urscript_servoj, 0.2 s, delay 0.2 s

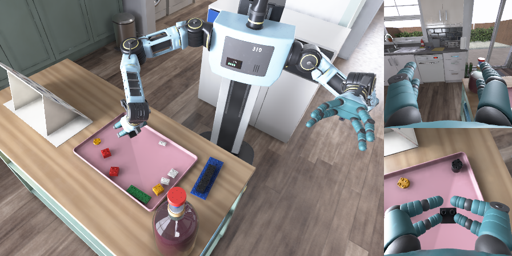R joints 73 54 -85 89 -111 110 68, 446 -389 851, -29 -43 -86, -83 56 0, 10, tips 19 -15 107, 19 11 107, -19 18 110, -19 -18 110. L joints 12 63 18 132 -121 49 -71, 528 291 1215, 95 -30 -7, -30 -95 -6, 112, tips 19 66 131, 19 -66 131, -19 -66 131, -19 66 131. Torso joints 653. Base. Camera 1054 50 1660, -65 -17 -74, -32 94 6
servoj([1.2758, 0.9501, -1.4765, 1.5521, -1.9433, 1.9242, 1.1788]) # right
rq_move(233) # right
set_thumb([0.019, -0.015, 0.107]) # right
set_index([0.019, 0.011, 0.107]) # right
set_middle([-0.019, 0.018, 0.110]) # right
set_ring([-0.019, -0.018, 0.110]) # right
servoj([0.2174, 1.0967, 0.3217, 2.3032, -2.1151, 0.8624, -1.2360]) # left
rq_move(0) # left
set_thumb([0.019, 0.066, 0.131]) # left
set_index([0.019, -0.066, 0.131]) # left
set_middle([-0.019, -0.066, 0.131]) # left
set_ring([-0.019, 0.066, 0.131]) # left
set_torso([0.653])
set_base([0.000, 0.000, 0.0000])

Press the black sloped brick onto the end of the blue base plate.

servoj([1.4146, 0.8033, -1.6658, 1.8138, -2.0067, 1.8624, 1.0214]) # right
set_thumb([0.019, -0.014, 0.107]) # right
set_index([0.019, 0.012, 0.107]) # right
set_middle([-0.019, 0.013, 0.107]) # right
set_ring([-0.019, -0.012, 0.107]) # right
servoj([0.2204, 1.0989, 0.3205, 2.3022, -2.1132, 0.8630, -1.2351]) # left
